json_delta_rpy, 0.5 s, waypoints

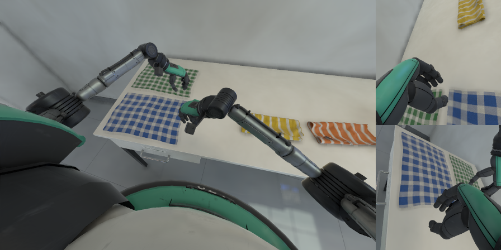R 365 109 935, 3 2 -100, 45 89 3, 28, tips 15 26 124, 21 68 125, 4 68 125, -13 68 121, -28 71 109. L 557 214 936, 1 -2 -100, -56 83 -2, 27, tips 15 -26 125, 21 -68 126, 4 -68 125, -12 -69 121, -27 -71 109. Base. Head 17 54. Camera 90 22 1369, 51 17 -84, 30 -96 -1

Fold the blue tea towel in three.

{"right": {"position": {"x": -15.1, "y": 80.9, "z": 8.8}, "rotation": {"roll": -0.4, "pitch": 0.9, "yaw": 16.5}, "thumb": {"thumb_x": -0.3, "thumb_y": -0.5, "thumb_z": 0.0}, "index": {"index_x": 0.0, "index_y": 0.4, "index_z": 0.0}, "middle": {"middle_x": 0.0, "middle_y": -0.1, "middle_z": 0.0}, "ring": {"ring_x": 0.0, "ring_y": 0.1, "ring_z": 0.0}, "little": {"little_x": 0.1, "little_y": -0.2, "little_z": 0.0}}, "left": {"position": {"x": 31.9, "y": 6.8, "z": 10.8}, "rotation": {"roll": 0.0, "pitch": 0.0, "yaw": -13.7}, "grip": 0.29, "thumb": {"thumb_x": 0.1, "thumb_y": 0.3, "thumb_z": 0.1}, "index": {"index_x": 0.0, "index_y": 0.1, "index_z": 0.1}, "middle": {"middle_x": 0.0, "middle_y": 0.5, "middle_z": 0.3}, "ring": {"ring_x": 0.0, "ring_y": 0.1, "ring_z": 0.0}, "little": {"little_x": 0.0, "little_y": 0.2, "little_z": 0.0}}, "base": {"forward": 0.0, "left": -0.1, "turn_left": 0.0}}
